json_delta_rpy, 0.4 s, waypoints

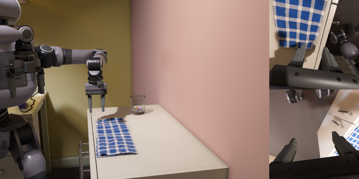R 340 23 1004, 0 0 -100, 0 100 0, 94. L 315 351 870, 1 0 -100, -57 -82 0, 45. Camera 1301 -401 1207, -69 70 -20, 72 70 -1

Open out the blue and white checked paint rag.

{"right": {"position": {"x": 0.1, "y": -0.1, "z": 0.0}}, "left": {"position": {"x": -9.9, "y": 8.2, "z": -11.4}, "rotation": {"roll": -6.3, "pitch": -9.2, "yaw": 0.0}, "grip": 0.38}}
